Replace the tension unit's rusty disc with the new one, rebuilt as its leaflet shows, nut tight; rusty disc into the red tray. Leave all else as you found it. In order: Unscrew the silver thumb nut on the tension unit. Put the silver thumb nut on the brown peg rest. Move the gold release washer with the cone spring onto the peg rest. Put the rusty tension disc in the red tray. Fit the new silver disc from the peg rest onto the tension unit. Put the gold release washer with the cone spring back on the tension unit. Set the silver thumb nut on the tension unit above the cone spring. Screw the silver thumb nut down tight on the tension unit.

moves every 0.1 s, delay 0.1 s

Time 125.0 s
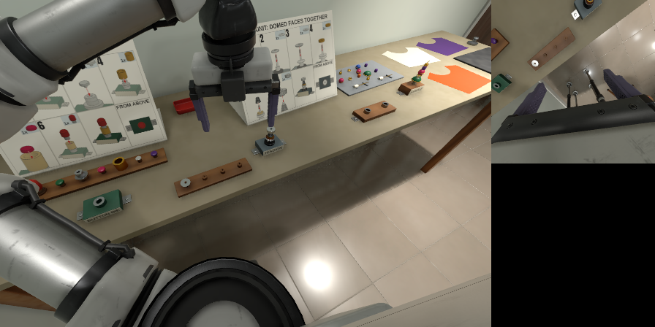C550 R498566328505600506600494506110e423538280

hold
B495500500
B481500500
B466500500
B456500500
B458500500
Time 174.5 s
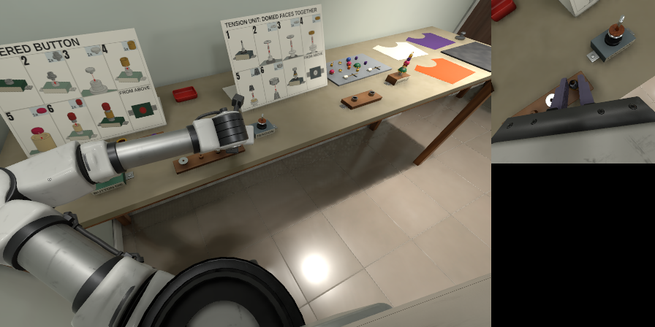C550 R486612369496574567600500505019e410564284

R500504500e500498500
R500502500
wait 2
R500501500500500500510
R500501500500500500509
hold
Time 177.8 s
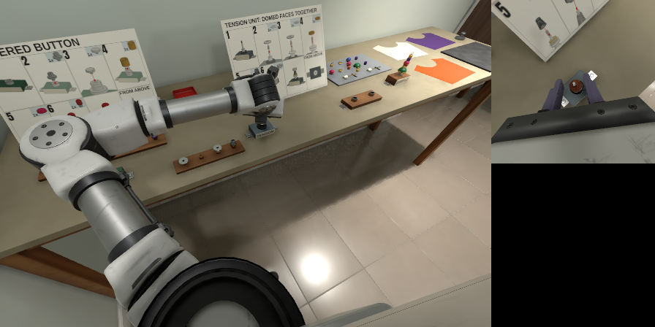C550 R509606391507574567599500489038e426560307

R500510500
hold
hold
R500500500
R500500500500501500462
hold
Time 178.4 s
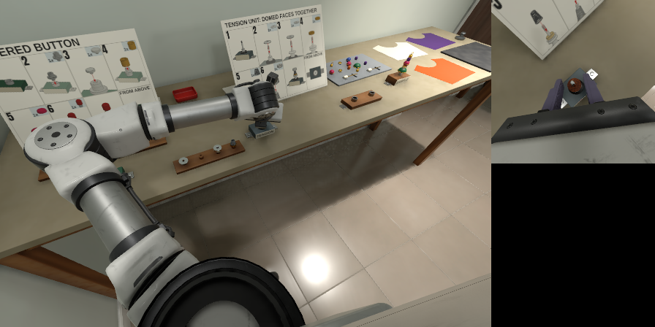C550 R509609391507574567599500489038e426562308

hold
hold
hold
hold
hold
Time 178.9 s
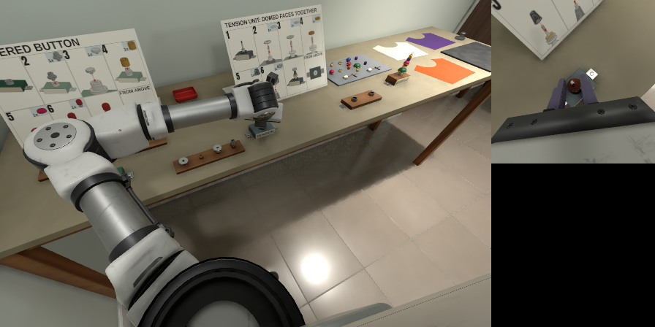C550 R509609391508574567599500488026e426562307

hold
R500498500
R500493500
R500489500
R500485500
R500487500
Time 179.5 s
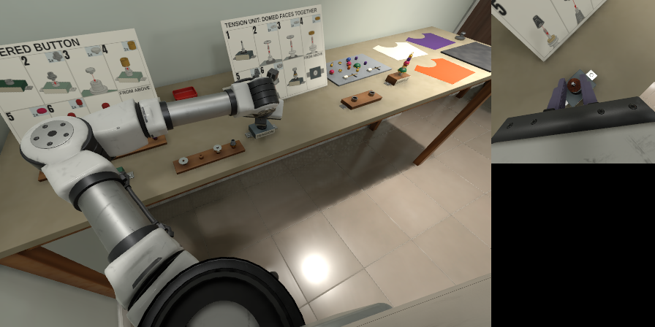C550 R509606391508574567599500488026e426560307

hold
hold
hold
R500490500
R498482501500499500500
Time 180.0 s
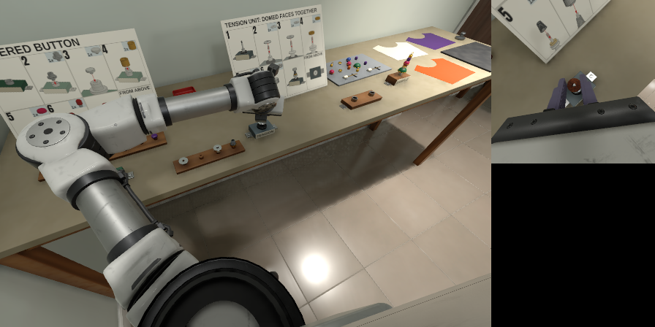C550 R509603391508574567599500488026e426559307

R492482505499498500500
R484488511500496500500
R471495519500493500500
R461501525500491500500
R455505529500490500500
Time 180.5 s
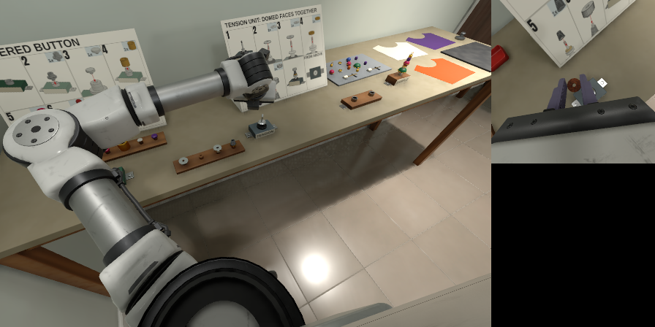C550 R500596397503574567600500496026e426556305

R454506530501489500500
R454505530501488500500
R454505530500489500500
R454505530500489500500
R454505530500489500500
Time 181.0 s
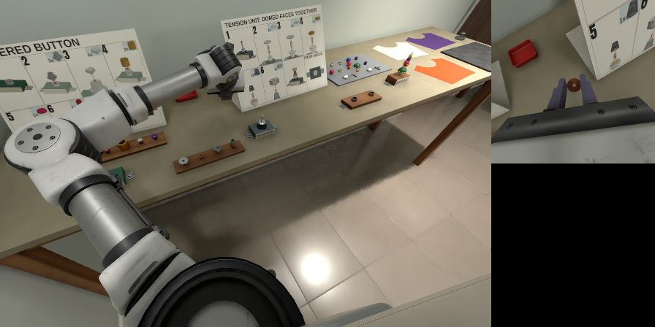C550 R475599413490574566599500516026e424559304

R454505530500489500500
R454506530501489500500
R454506530501489500500
R455506529500490500500
R458508528500493500500
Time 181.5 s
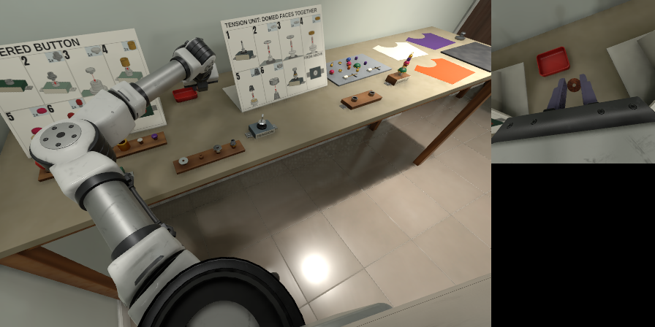C550 R450602428477574563594500535026e427563309

R463511525501496501500
R472510519501498501500
R483507513
R492503506
hold
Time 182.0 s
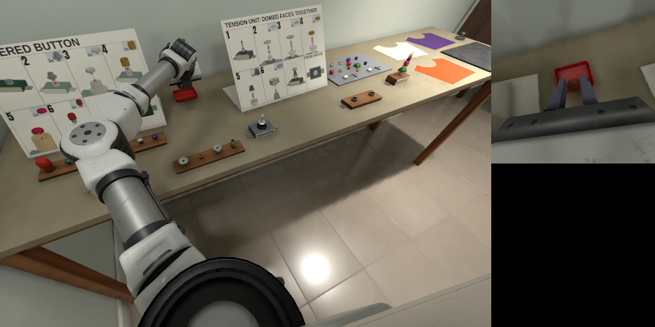C550 R435607438473574561591500541026e432567314

R500500500
hold
R500502501
R497508506
R495515511
R494521512
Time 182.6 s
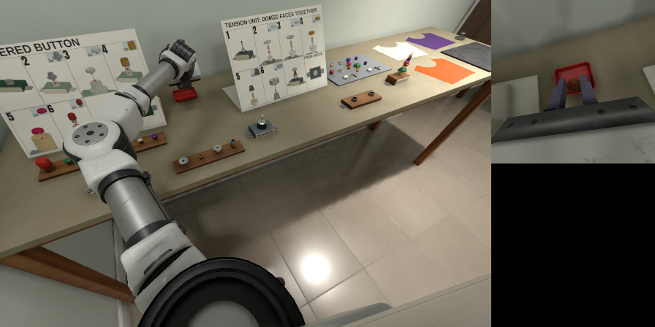C550 R434608440473574562591500540026e433568315

R496523510
R497519505
R499512502
R500506500
hold
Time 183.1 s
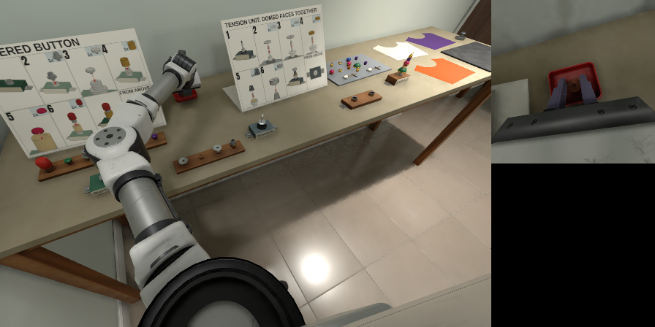C550 R432618444473574562591500540026e436574318

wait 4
R500499500
hold
hold
hold
R500500500500500500510
R500500500500500500509
hold
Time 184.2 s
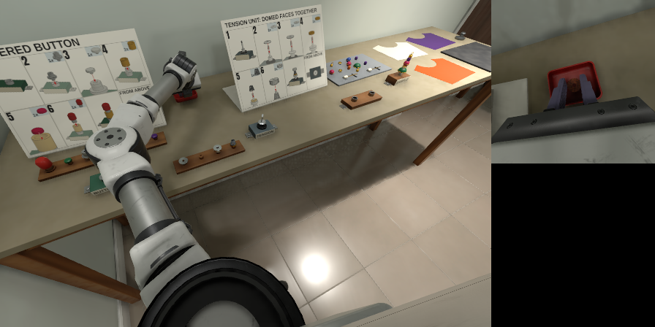C550 R432619444473574562591500540026e436574318

hold
hold
hold
R500495500
R500486500
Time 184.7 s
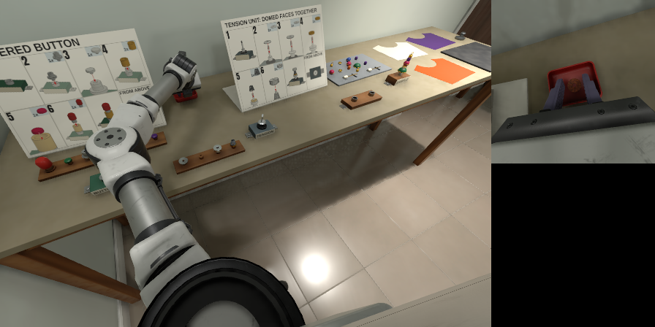C550 R432618444473574562591500540035e436574318

R501477497500500500503
R502474492
R506477482
R511485468499500499500
R515491457
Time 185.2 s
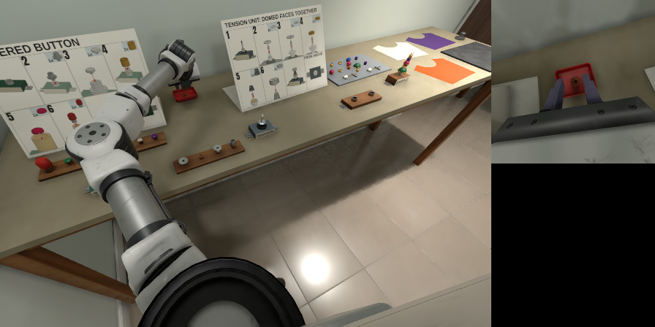C550 R434607438473574562591500540035e433568315

R517494452e472487468
R517495450498501500500e475485467
R517495448
R516496448
R515497447499500499500
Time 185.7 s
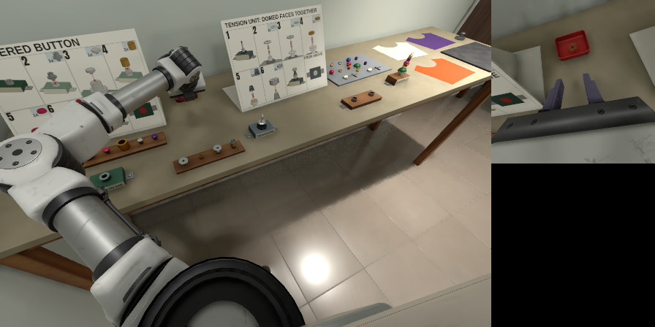C550 R442604415473575561592500540038e419561298

R512499447498501499500
R509500446
R507502446498500499500
R504504445498500499500
R503505446
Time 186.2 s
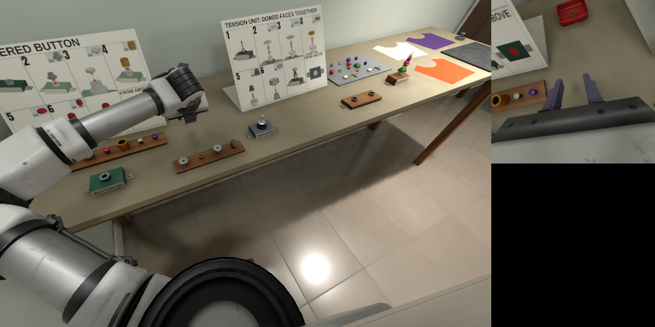C550 R449604384475576560592500539038e409558279

R502506445498501499500
R502506447e492498457
R501507450
R501507459
R500505471
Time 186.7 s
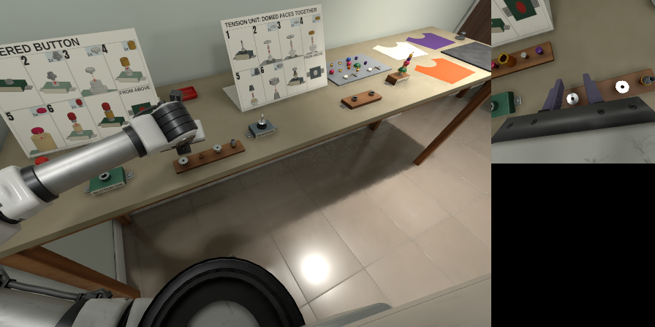C550 R450606359476577559593500538038e404557257

R500503483
hold
hold
hold
hold
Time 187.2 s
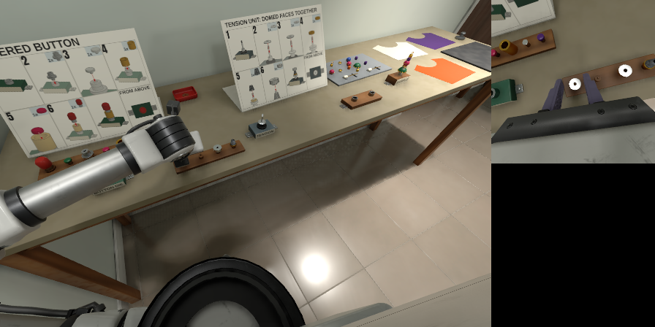C550 R450607350476578559592500538038e403558249

R500506501
R499513502
R498516503
R498514503
R499511502
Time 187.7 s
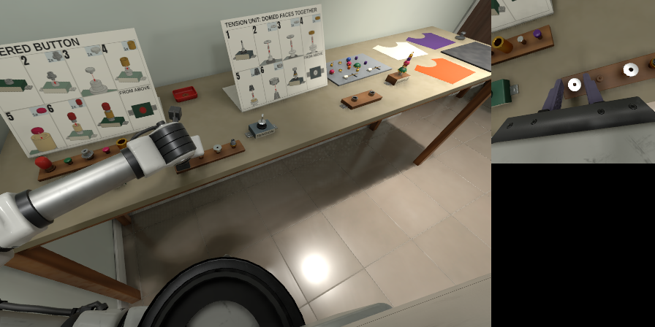C550 R449612351476578558593500538038e403561250

R500508501
R500504500
hold
hold
R500500500500500500462
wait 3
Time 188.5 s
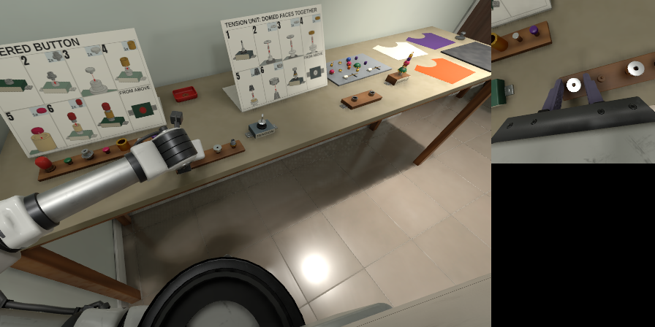C550 R449615351476578558593500538038e403563251

hold
hold
hold
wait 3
R500490500
R502480501
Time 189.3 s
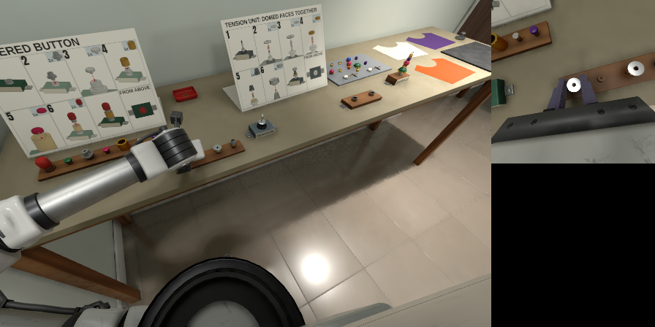C550 R449615351476578558593500538026e403563251

R509477505500502500500
R519480511500506500500
R532485518500510500500e506488530
R543489524500513500500e509488541
R549491527500514500500
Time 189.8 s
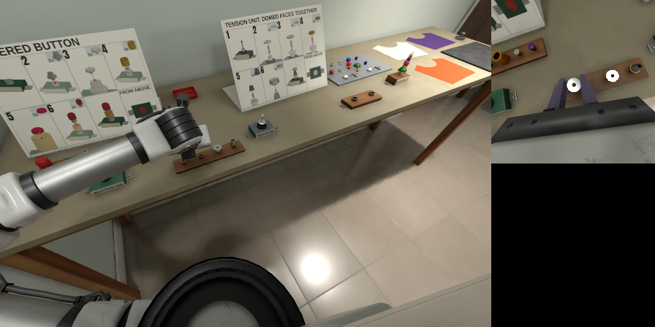C550 R457605356481578560595500531026e404557257

R550491528500515500500
R550490528500515500500
R550490528501515500500
R550490527501514500500
R549492527500514500500
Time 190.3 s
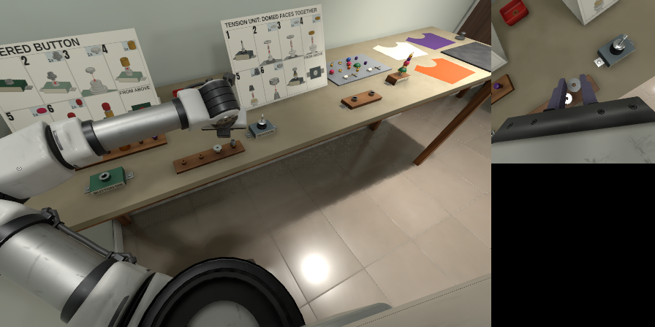C550 R483600371497578563600500504026e412554282

R547497526500510500500
R542503523500506499500
R532505518
R520505512501501500500
R510503505
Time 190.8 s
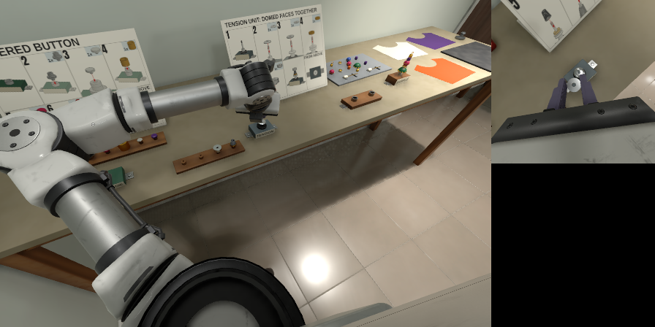C550 R506600384507578562599500489026e424554303

R503501501
hold
hold
R500500501
R500500504
R500501505
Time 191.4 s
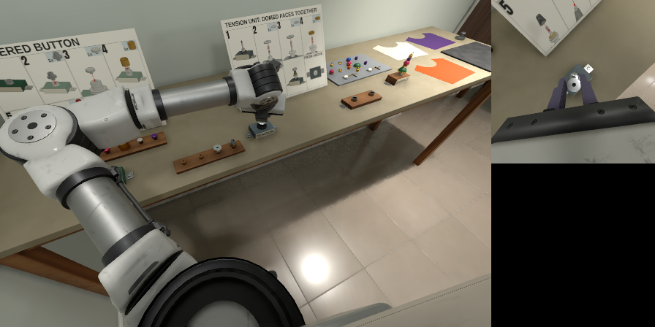C550 R509600385507578563599500488026e426554305

R500501506
R500501506
R500500506
R500501506
R501502505
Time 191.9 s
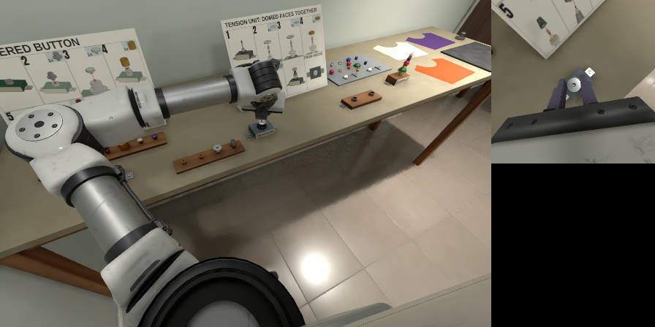C550 R509601389507578563599500489026e427554306

R501502505
R500503505
R500504503
R500505501
R500506500
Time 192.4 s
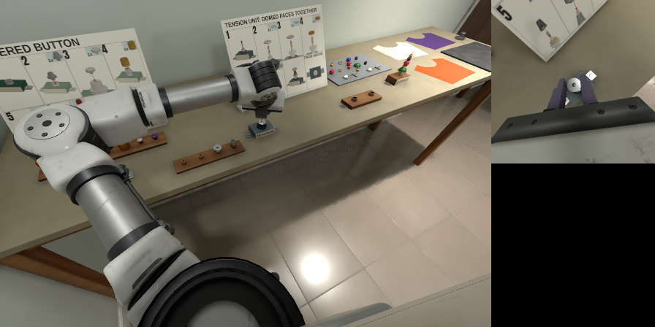C550 R509602391507578563599500488026e428556308

R499507500
R500506500
R500505500
R500507500
R499506500
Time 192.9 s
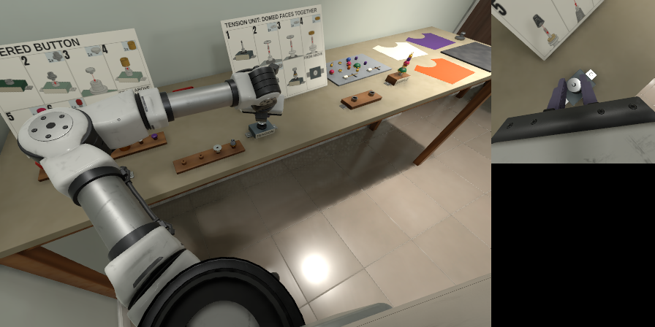C550 R509605391507578563599500488026e428557308

R499506500
R499506500
R500506500
R500506500
R500505500
